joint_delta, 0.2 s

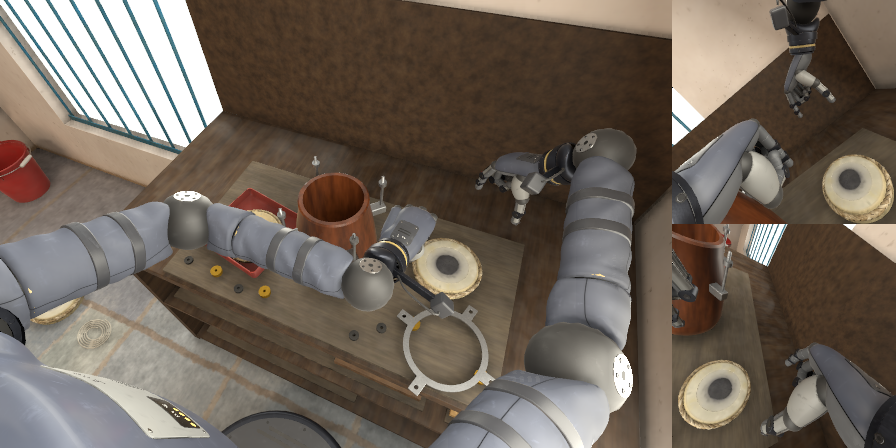R joints 66 29 -40 46 78 -77 -50, 698 -276 221, -3 2 -100, 60 80 0, 61, tips 15 -5 124, 15 98 125, 6 43 74, -10 40 66, -21 39 59. L joints 62 -4 -88 88 -7 -86 86, 557 -168 220, 53 -7 -85, -84 10 -53, 0, tips 21 -44 80, 18 -47 124, 6 -44 75, -10 -40 66, -23 -38 59. Torso joints 739. Base. Camera 143 -209 789, 53 29 -80, 43 -90 -4

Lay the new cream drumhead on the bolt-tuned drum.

R499501501502500499501499t500500500i500500500m500500500r500500500l500500500 L501500500501501500500500t501500500i500499500m500500500r500500500l501500501 T476 B500500500
